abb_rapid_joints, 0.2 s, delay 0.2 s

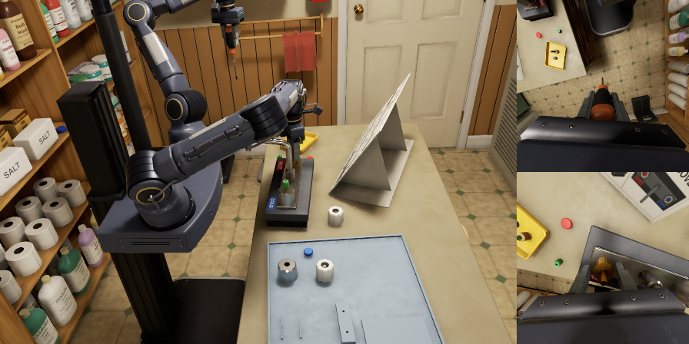R joints -17 71 50 79 -63 78 -119, 415 149 105, 0 0 -100, 35 -94 0, 46. L joints -23 -28 -38 89 -37 105 45, 189 490 381, 0 -1 -100, -94 34 -1, 29. Torso joints 573. Base. Camera 489 -1052 867, -14 81 -57, 99 10 -10
T_ROB_R: MoveAbsJ [-16.5,71.4,50.1,79.0,-63.0,77.6,-119.5], vmax, fine, tool0;
T_ROB_R: g_MoveTo 46.3;
T_ROB_L: MoveAbsJ [-22.6,-27.8,-37.8,89.0,-37.2,104.9,45.1], vmax, fine, tool0;
T_ROB_L: g_MoveTo 28.9;
Set_torso [573.3];
Set_base [0.0,0.0,0.0];

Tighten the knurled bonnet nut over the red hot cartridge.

T_ROB_R: MoveAbsJ [-15.0,73.4,54.0,78.9,-66.4,80.4,-153.2], vmax, fine, tool0;
T_ROB_L: MoveAbsJ [-22.6,-27.8,-37.7,88.8,-37.2,105.0,45.0], vmax, fine, tool0;
T_ROB_L: g_MoveTo 0.1;
Set_base [0.0,-0.1,0.0];
